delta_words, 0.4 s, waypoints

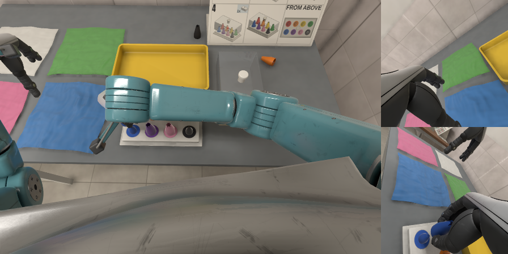R -180 441 223, 1 100 1, -69 0 73, 23, tips 15 25 124, 21 63 126, 4 62 125. L -389 364 309, 0 100 0, 33 0 -94, 96, tips 15 12 123, 21 -106 124, 4 -106 125. Base. Head -9 66. Camera 547, 0 91 41, 100 0 0

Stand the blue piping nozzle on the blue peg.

R left 3 down 42 near 1 tipaway 0 close 15t501508498i500494499m501497499 L right 0 B500500500 E500500
